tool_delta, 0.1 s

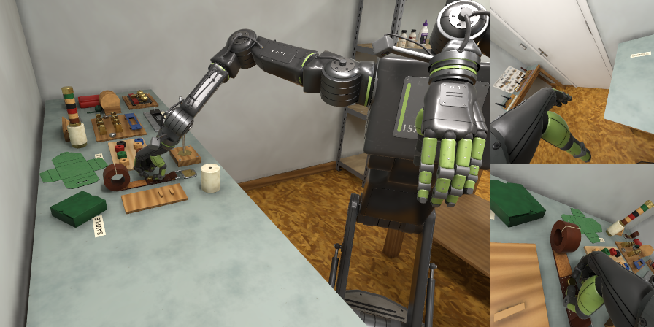R -284 532 938, 0 100 1, -95 0 32, 5, tips 17 32 106, 18 61 108, 7 43 74, -10 40 66, -21 39 60. L 269 251 459, 0 100 0, 32 0 95, 96, tips 15 12 123, 21 -106 124, 4 -106 125, -13 -107 122, -28 -104 102. Base. Camera 1400, 0 45 89, 100 -1 0

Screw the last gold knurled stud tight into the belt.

R500500502500500542495t501503499i501496498m500500498r500500498l500500498 L501500500500500500500 B500500500
